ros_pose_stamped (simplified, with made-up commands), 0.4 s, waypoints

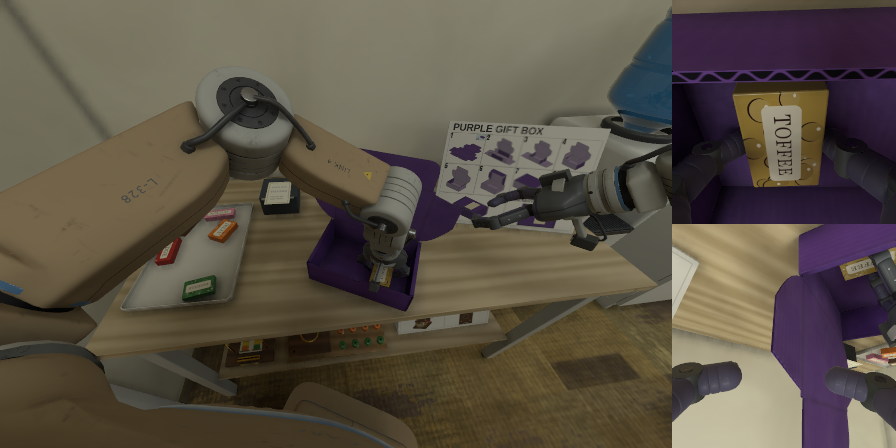R 505 -132 225, 37 61 -71, -86 52 0, 50, tips 0 -34 132, 0 33 132. L 446 20 26, 29 -5 -96, 2 100 -4, 44, tips 0 31 146, 0 -30 146. Base. Head 19 45. Camera 106 25 517, 66 24 -71, 33 -94 0
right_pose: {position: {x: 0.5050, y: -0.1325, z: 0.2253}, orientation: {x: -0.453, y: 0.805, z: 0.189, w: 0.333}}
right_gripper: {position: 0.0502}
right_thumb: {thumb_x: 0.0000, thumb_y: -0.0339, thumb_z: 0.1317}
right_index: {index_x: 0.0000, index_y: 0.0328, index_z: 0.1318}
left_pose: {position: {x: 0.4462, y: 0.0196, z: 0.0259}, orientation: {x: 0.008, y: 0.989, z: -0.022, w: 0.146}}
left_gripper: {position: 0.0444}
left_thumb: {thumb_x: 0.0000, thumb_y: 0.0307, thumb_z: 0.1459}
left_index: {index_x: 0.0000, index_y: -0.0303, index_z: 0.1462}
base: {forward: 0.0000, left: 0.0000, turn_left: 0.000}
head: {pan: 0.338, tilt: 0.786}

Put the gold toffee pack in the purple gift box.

right_pose: {position: {x: 0.5049, y: -0.1321, z: 0.2255}, orientation: {x: -0.453, y: 0.805, z: 0.188, w: 0.333}}
right_index: {index_x: 0.0000, index_y: 0.0334, index_z: 0.1318}
left_pose: {position: {x: 0.4462, y: 0.0196, z: 0.0199}, orientation: {x: 0.007, y: 0.989, z: -0.021, w: 0.148}}
left_gripper: {position: 0.0515}
left_thumb: {thumb_x: 0.0000, thumb_y: 0.0354, thumb_z: 0.1456}
left_index: {index_x: 0.0000, index_y: -0.0350, index_z: 0.1463}
base: {forward: 0.0004, left: -0.0002, turn_left: 0.000}
head: {pan: 0.336, tilt: 0.786}
